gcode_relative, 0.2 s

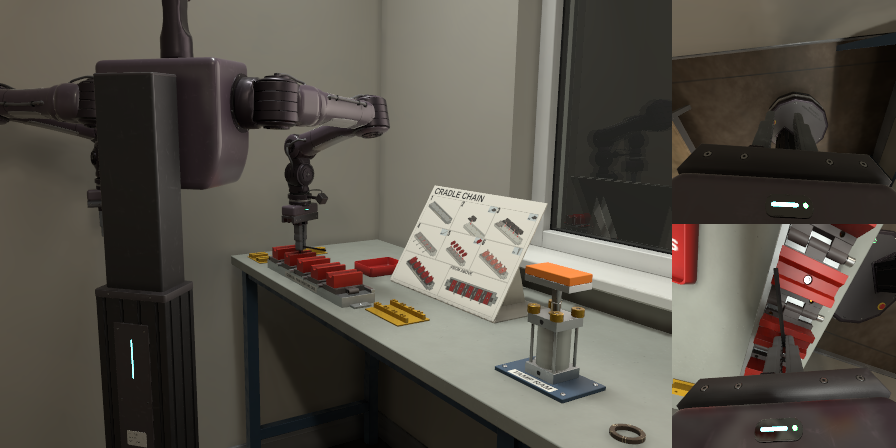R 473 -131 93, -1 -1 -100, -94 33 0, 4. L 285 369 141, 0 0 -100, 57 -82 0, 26. Base. Camera -1213 -740 471, 94 28 -17, 29 -96 0

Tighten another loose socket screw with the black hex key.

T1 G91 G1 X-0.8 Y0.5 Z0.0 A-0.1 B-0.1 C-22.7 S0.4
